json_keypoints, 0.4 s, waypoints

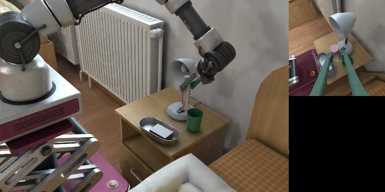R 576 -171 666, 19 63 -76, 95 -30 -1, 26. Camera -161 -834 1232, 52 67 -53, 79 -62 0
{"arm": {"points": [552.4, -245.8, 756.8, 553.8, -163.9, 666.2, 597.3, -177.6, 665.9]}}

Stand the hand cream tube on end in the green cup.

{"arm": {"points": [552.8, -282.2, 733.2, 586.2, -191.7, 659.2, 618.6, -212.1, 658.9]}}
